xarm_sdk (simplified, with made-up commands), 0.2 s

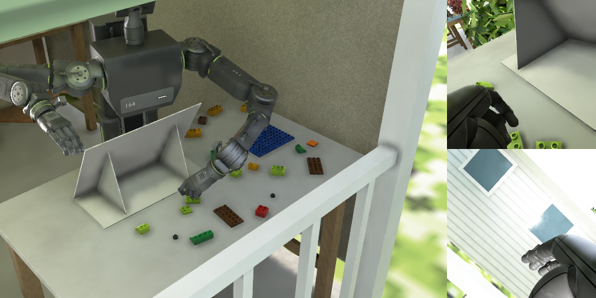R 470 -341 323, 48 13 -87, 84 22 50, 81, tips 13 -10 103, 18 89 104, 3 90 105, -11 90 102, -24 88 86. L 453 3 48, -39 0 -92, 1 100 0, 25, tips 13 -13 91, 13 -66 92, 5 -37 62, -8 -34 55, -17 -32 50. Base. Camera 1668 -557 1077, -73 41 -55, 48 87 0
right.set_servo_cartesian([470.1, -341.0, 322.7, 150.1, -0.1, 104.6])
right.set_gripper_position(850)
right.move_thumb(12.5, -10.4, 103.3)
right.move_index(17.7, 89.1, 104.2)
right.move_middle(3.3, 89.7, 105.3)
right.move_ring(-10.5, 90.0, 102.2)
right.move_little(-23.7, 87.9, 85.7)
left.set_servo_cartesian([453.2, 3.2, 47.7, -179.9, -22.7, 179.3])
left.set_gripper_position(268)
left.move_thumb(12.8, -13.1, 90.8)
left.move_index(13.1, -65.8, 91.7)
left.move_middle(5.1, -36.5, 62.0)
left.move_ring(-8.0, -34.1, 55.1)
left.move_little(-17.5, -32.4, 50.4)
base.move(0.0, 0.0, 0.0)

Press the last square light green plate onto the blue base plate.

right.set_servo_cartesian([470.3, -341.3, 322.5, 150.1, -0.2, 104.7])
right.move_thumb(12.5, -10.3, 103.3)
right.move_index(17.8, 89.0, 104.3)
right.move_middle(3.3, 89.6, 105.3)
right.move_ring(-10.6, 89.9, 102.2)
right.move_little(-23.7, 87.8, 85.8)
left.set_servo_cartesian([473.4, -29.9, 34.8, -180.0, -21.7, 176.8])
left.set_gripper_position(270)
left.move_thumb(12.8, -13.0, 90.8)
left.move_index(12.9, -65.9, 91.6)
left.move_middle(5.1, -36.0, 61.4)
left.move_little(-17.2, -32.3, 50.5)
base.move(-0.1, 0.0, 0.0)
